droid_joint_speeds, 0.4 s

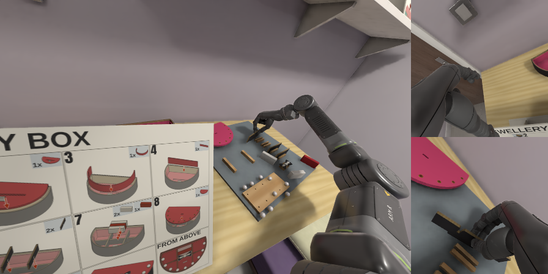R joints 130 90 -96 63 108 -71 -39, 486 -672 55, 7 1 -100, 98 18 7, 0, tips 15 39 124, 24 54 125, 6 54 125, -10 40 58, -21 40 53. L joints 150 17 -66 69 85 -115 52, 510 83 405, 0 0 -100, -100 0 0, 96, tips 15 12 123, 23 -106 124, 6 -106 125, -10 -40 67, -21 -39 60. Torso joints 95. Base. Head -38 22. Camera 230 -60 388, 57 -57 -59, -59 -78 19

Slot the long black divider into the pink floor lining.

[0.11, -0.10, 0.18, -0.08, -0.15, -0.25, 0.09, 1.00, 0.000, 0.000, 0.000, 0.000, 0.000, 0.000, 0.000, 0.000, 0.000, 0.000, 0.004, -0.003, -0.001, 0.003, -0.005, 0.00, 0.00, 0.00, 0.00, 0.00, 0.00, 0.00, 0.00, 0.000, 0.000, 0.000, 0.000, 0.000, 0.000, 0.000, 0.000, 0.000, 0.000, 0.000, 0.000, 0.000, 0.000, 0.000, 0.000, 0.000, 0.000, 0.000, 0.00, 0.00]
